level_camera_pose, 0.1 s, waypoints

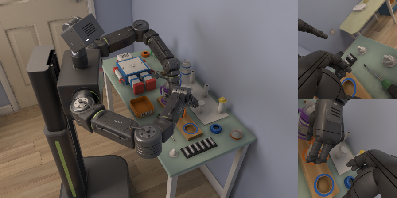R 183 945 964, 0 100 0, 57 0 82, 80, tips 13 -7 104, 18 85 105, 3 85 105, -11 86 102, -24 84 88. L 128 991 1056, 0 100 1, -26 -1 97, 48, tips 12 -9 105, 20 -70 106, 5 -70 105, -9 -34 54, -18 -32 49. Base. Camera 1147, 0 67 74, 100 0 0
R546736491500600500557500582080t500500500i500500500m500500500r500500500l500500500 L532748514500600501474499597048t500500500i500500500m500500500r500500500l500500500 B500500500

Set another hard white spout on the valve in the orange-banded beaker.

R546736491499600500557500582080m500501501 L526753507500600500484500599050t500501500i500499500m500499500l500500499
